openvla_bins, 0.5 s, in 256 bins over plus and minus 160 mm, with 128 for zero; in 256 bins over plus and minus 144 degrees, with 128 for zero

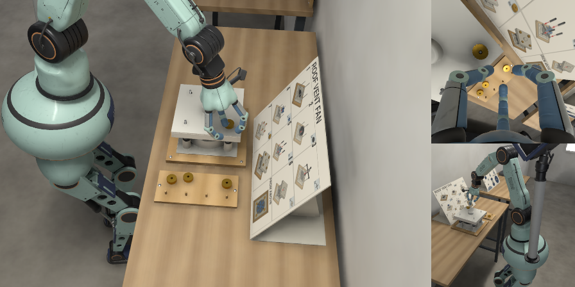R 31 -39 1217, 23 73 65, 23 61 -76, 39, tips 0 -27 147, 24 13 146, -23 14 146. Base. Camera 1071, 1 -64 -77

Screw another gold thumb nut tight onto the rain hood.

123 161 128 118 106 106 70 128 128 128 128 128 128 128 128 128 128 128 128
